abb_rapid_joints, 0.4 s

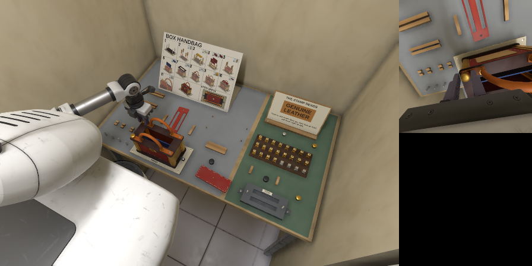R joints -95 97 89 122 83 87 -23, 580 233 144, 0 1 -100, -5 -100 -1, 25. Torso joints 673. Base. Camera 142 -304 1007, 47 27 -84, 44 -89 -4
MoveAbsJ [-95.4,97.3,88.7,121.6,83.4,87.3,-23.2], vmax, fine, tool0;
g_MoveTo 25.3;
Set_torso [673.3];
Set_base [0.0,0.0,0.0];

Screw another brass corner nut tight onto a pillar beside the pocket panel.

MoveAbsJ [-95.4,100.3,90.2,121.3,81.4,84.5,-73.3], vmax, fine, tool0;
Set_base [0.1,0.0,0.0];
